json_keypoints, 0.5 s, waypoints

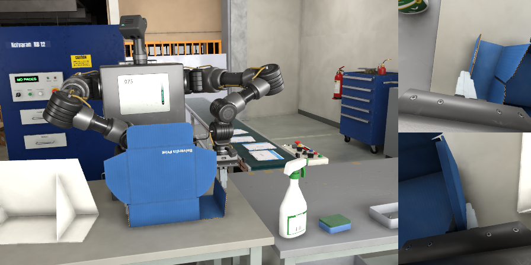R 432 -112 60, 23 -2 -97, -9 -100 0, 9. L 461 239 123, 15 -3 -99, -9 -100 1, 0. Base. Camera 1646 -157 626, -94 24 -23, 26 97 -3
{"right": {"points": [404.6, -109.5, 176.5, 433.2, -97.1, 59.6, 430.7, -126.3, 59.6]}, "left": {"points": [443.0, 242.1, 242.0, 460.5, 229.1, 123.6, 462.3, 249.0, 123.3]}, "base": [0.0, 0.0, 0.000]}

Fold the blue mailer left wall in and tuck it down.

{"right": {"points": [402.0, -109.5, 167.3, 434.2, -98.0, 51.4, 432.1, -125.8, 51.4]}, "left": {"points": [435.9, 251.8, 201.5, 463.3, 215.1, 90.1, 464.9, 234.5, 85.9]}, "base": [0.1, 0.0, 0.000]}
